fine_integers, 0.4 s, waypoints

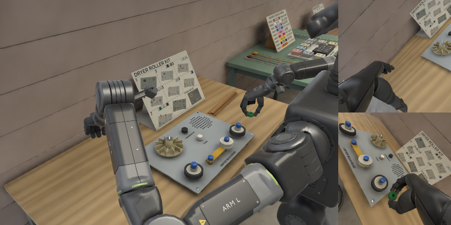R 322 -307 120, 0 0 -100, 89 45 0, 20, tips 15 28 124, 24 63 125, 6 63 125, -10 41 57, -21 41 51. L 436 379 305, 0 0 -100, -97 25 0, 96, tips 15 12 123, 21 -106 124, 4 -106 125, -13 -107 122, -28 -104 102. Base. Camera -80 734 774, 55 -65 -52, -76 -65 -1
32194,-30750,12002,-16391,-26777,29,1974,1524,2848,12428,2363,6348,12536,581,6295,12465,-982,4087,5731,-2148,4112,5142,43644,37867,30531,19253,-24796,31,9600,1507,1200,12308,2108,-10566,12423,400,-10619,12530,-1252,-10691,12154,-2812,-10437,10222,0,0,0

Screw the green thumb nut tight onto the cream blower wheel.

37363,-21665,12689,-15557,-27258,58,498,1694,4452,11985,2221,5489,12293,563,5608,12178,-1015,4233,5585,-2112,4100,5119,43737,37877,30496,19248,-24792,38,9600,1507,1200,12308,2108,-10565,12424,400,-10618,12530,-1252,-10691,12154,-2812,-10437,10222,17,-13,-4
